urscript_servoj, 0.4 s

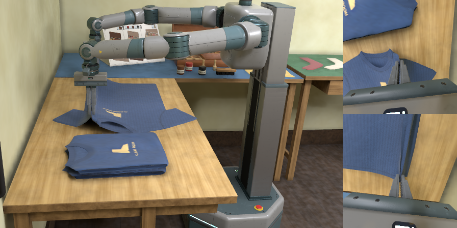R joints 87 28 -96 55 92 -83 -62, 782 -285 85, 0 0 -100, 100 -1 0, 6. L joints 88 30 -97 51 94 -82 -70, 787 337 87, 0 -1 -100, 100 -1 0, 4. Torso joints 692. Base. Camera 731 1920 710, -16 -91 -37, -99 15 5
servoj([1.5258, 0.4863, -1.6671, 0.9655, 1.6034, -1.4453, -1.0812]) # right
rq_move(243) # right
servoj([1.5377, 0.5222, -1.6974, 0.8831, 1.6448, -1.4380, -1.2258]) # left
rq_move(246) # left
set_torso([0.692])
set_base([0.000, 0.000, 0.0000])

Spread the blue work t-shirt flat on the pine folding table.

servoj([1.5294, 0.4890, -1.6645, 0.9698, 1.6028, -1.4493, -1.0790]) # right
rq_move(244) # right
servoj([1.5421, 0.5227, -1.6979, 0.8838, 1.6459, -1.4422, -1.2257]) # left
rq_move(244) # left
set_torso([0.740])
set_base([0.000, 0.000, -0.0002])
